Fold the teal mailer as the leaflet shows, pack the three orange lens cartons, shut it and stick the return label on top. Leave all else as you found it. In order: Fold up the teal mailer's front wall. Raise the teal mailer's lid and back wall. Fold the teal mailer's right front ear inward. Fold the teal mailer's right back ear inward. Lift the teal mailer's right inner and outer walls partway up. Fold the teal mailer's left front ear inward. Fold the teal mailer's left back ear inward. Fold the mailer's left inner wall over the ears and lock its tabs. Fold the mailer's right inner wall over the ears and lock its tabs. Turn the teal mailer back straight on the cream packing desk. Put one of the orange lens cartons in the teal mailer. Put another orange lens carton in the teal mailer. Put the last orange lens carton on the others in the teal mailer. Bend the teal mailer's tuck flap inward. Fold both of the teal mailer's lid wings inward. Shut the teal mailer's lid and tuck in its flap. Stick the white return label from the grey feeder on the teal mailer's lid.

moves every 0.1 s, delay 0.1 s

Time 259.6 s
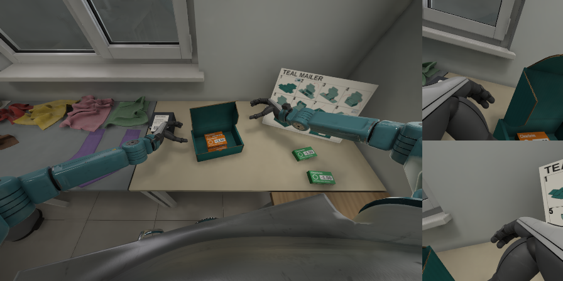C556 R553622374415550519523501597084t515497624i521596625m504596625e618566284 L470630344576559528535499406080t515501624i521406626m504406625e395577260 E487556

R507493503499502488500e501514488 L508509493494502512500e507481520
R503490504498495487500e501492505 L512512492493502513500e512482523
R497486506498490486500e501477517 L515514495495502510500e516491519
R493486504497487486500e498478518 L516516499497501505500
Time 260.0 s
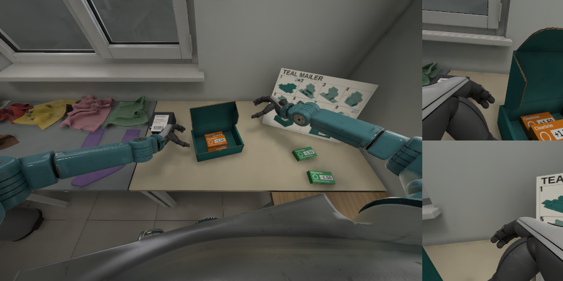C556 R556621374426564520525500597084t515497624i521596625m504596625e619571280 L473634341565573521533497406080t515501624i521406626m504406625e397569268 E487556

R488483501496486488500e496483517 L511511502
R481478497494485490500 L505505501
R473473494492484491500 L501501501
R468469492491484492500
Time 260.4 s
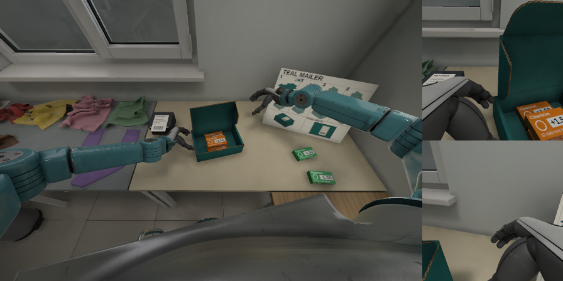C556 R550613373437578499503504600084t515497624i521596625m504596625e616562289 L477639340562577518533496406080t515501624i521406626m504406625e402570271 E487556

R461471490491486493500
R454477488492488494500
R448486486493490494500
R446494486495493495500
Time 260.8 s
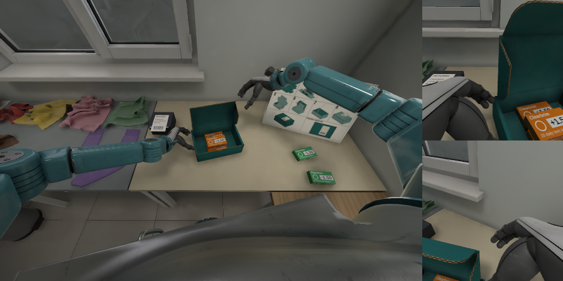C556 R533602368447582478485517597084t515497624i521596625m504596625e606560299 L477639341562577518533496406080t515501624i521406626m504406625e402570271 E487556

R446498486496495496500e468499522
R446499486496496496500
R445499486496496496500
R445500486496496496500
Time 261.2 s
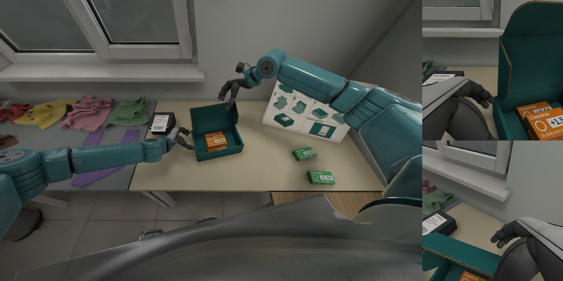C556 R510601362455584469479524595084t515497624i521596625m504596625e592561308 L477639341562576518533496406080t515501624i521406626m504406625e402571271 E487556

R453500489497496496500
R465500491498497497500
R480500494
R492499498
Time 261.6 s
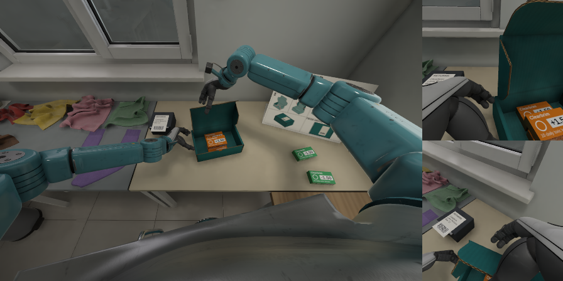C556 R493602357461584463476529592084t515497624i521596625m504596625e579561313 L477640341562576518533496406080t515501624i521406626m504406625e402571271 E487556

R498500500500500500500
hold
R500500500
R501501499 L500501500
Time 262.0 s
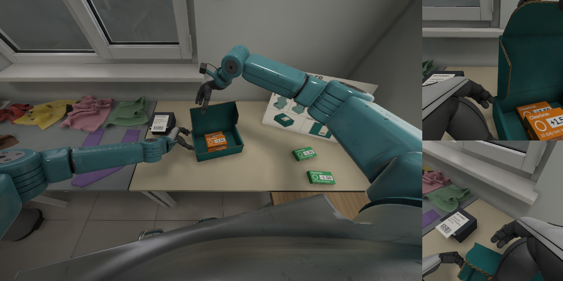C556 R492601357461584463476529592084t515497624i521596625m504596625e579561313 L477639341562576518533496406080t515501624i521406626m504406625e402571271 E487556

R503508498502501501500 L504506502500501500500
R504515497503501501500 L507511504500502500500
R505515494504501501500e511505496 L505512503
R505510491503501501500 L501510501
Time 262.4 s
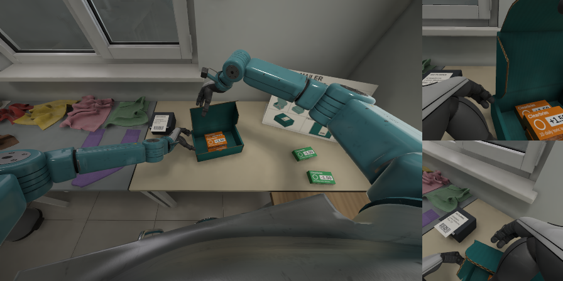C556 R492604356460585465476527593084t515497624i521596625m504596625e580563312 L479642341562576517531496405080t515501624i521406626m504406625e404572272 E487556

R504504488502501501500 L500507499
R503503487502500500500
R504504485502500500500 L502505499501500501500t496498501
R505506482502500500500
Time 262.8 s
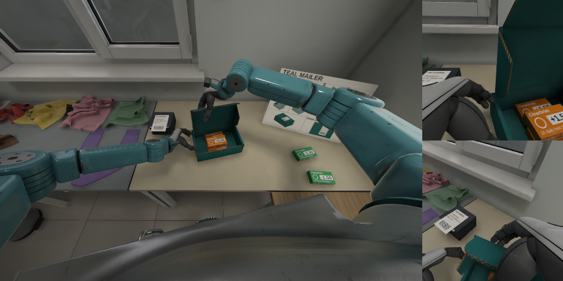C556 R494607351459586470477522595084t515497624i521596625m504597625e587564309 L479643342563576517531496405081t518502624i521406626m504406625e405573272 E487556

R506509479503500501500 Lt495498500
R506513477505500502500 Lt495497500
R506516478508500502500m500499501 Lt496498500
R505518479510500502500m500498501 Lt497494500i500503500m500502500
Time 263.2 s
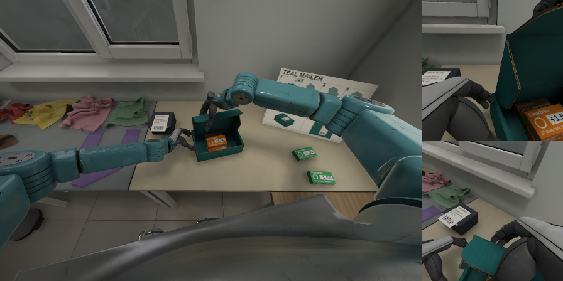C556 R496611342457587476477516596084t515497624i521596625m504598625e593568305 L479643342563576516530496405081t518502624i521406626m504406625e405573272 E487556

R505519481511500503500 Li500504500
R505519484511500503500
R504518488509500502500m500497500 Li500502500m500500501
R503515492507500502500 Lt497496500i501500500m500499500
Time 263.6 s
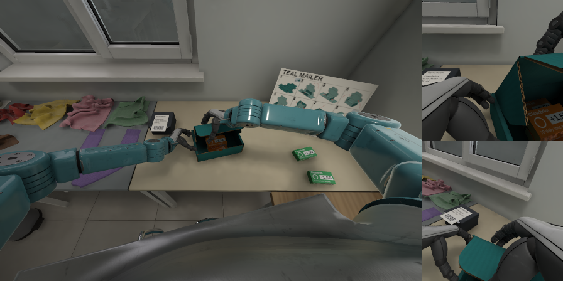C556 R498617336454588489477500597084t515497624i521596625m505597625e597574300 L479643342563576517530496405079t518501624i521407625m504408625e405573272 E487556

R501509496 Lt497497501
Lm500499500
Lt497498501i500499500
Rm499498501 Lt497499500i500498500m500499500
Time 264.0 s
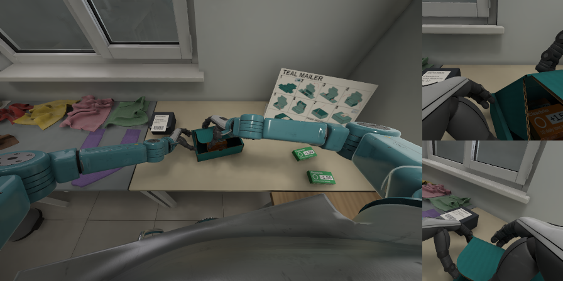C556 R499621334453588495477493597084t515497624i521596625m505596625e599577296 L479643342563576517530496405079t518501624i521408625m504407625e405573272 E487556

Lt496499500
R501504500502499500500 Lt495499500
R502507498506499501500m499499500 Lt495498500
R502512498510500502500 Lt494498500
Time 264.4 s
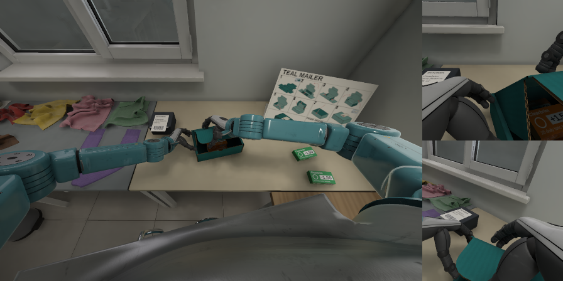C556 R499621334452588496476492597083t515497624i521596625m504596626e599577296 L479643342563576516530496405081t518502624i521406625m504406625e405573272 E487556

R501516500514500503500e503516484
R500518503515500504500m499499500 Lt493498500
R499519507513500504500
R498520511509500502500 Lt493497500
